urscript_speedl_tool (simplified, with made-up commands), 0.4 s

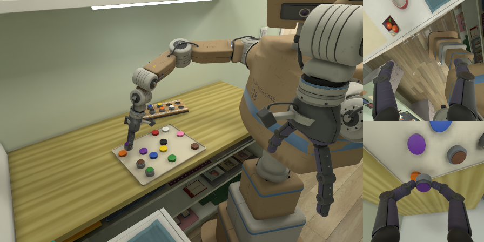R -249 584 771, -34 94 -7, 21 0 -98, 31, tips 0 -24 145, 0 24 146. L 194 292 289, 0 100 0, -17 0 98, 126, tips 0 75 146, 0 -74 147. Base. Camera 661, -2 52 85, 100 3 0

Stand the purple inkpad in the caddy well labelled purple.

right: speedl(in_tool([0.061, -0.217, -0.060, -0.10, 0.00, -0.28]), a=5)
right: rq_move(222)
right: set_thumb([0.000, 0.000, 0.000])
right: set_index([0.000, 0.000, 0.000])
left: speedl(in_tool([0.000, 0.003, -0.001, 0.00, 0.00, 0.00]), a=5)
left: rq_move(0)
left: set_thumb([0.000, 0.000, 0.000])
left: set_index([0.000, 0.000, 0.000])
set_base([0.000, 0.000, 0.000])
